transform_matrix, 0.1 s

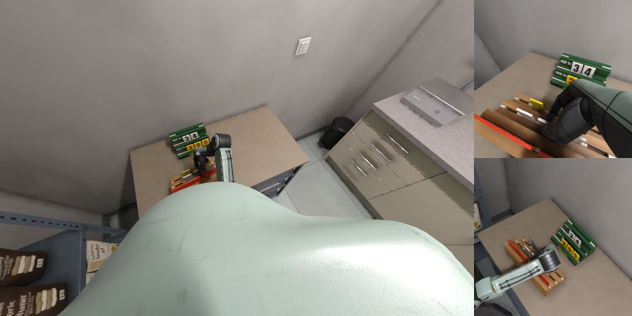R 511 59 116, -36 39 -85, 93 27 -27, 0, tips 24 35 149, 27 55 143, 7 43 87, -12 40 81. Camera 93 -21 889, 46 -15 -87, -31 -95 0
matrix: -0.120 0.925 -0.360 0.511 0.880 0.267 0.392 0.059 0.459 -0.270 -0.847 0.116; gripper: 0.000; thumb: 0.024 0.035 0.149; index: 0.027 0.055 0.143; middle: 0.007 0.043 0.087; ring: -0.012 0.040 0.081

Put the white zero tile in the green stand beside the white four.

matrix: -0.205 0.899 -0.388 0.526 0.867 0.351 0.355 0.063 0.455 -0.263 -0.851 0.131; thumb: 0.025 0.037 0.149; index: 0.027 0.052 0.142
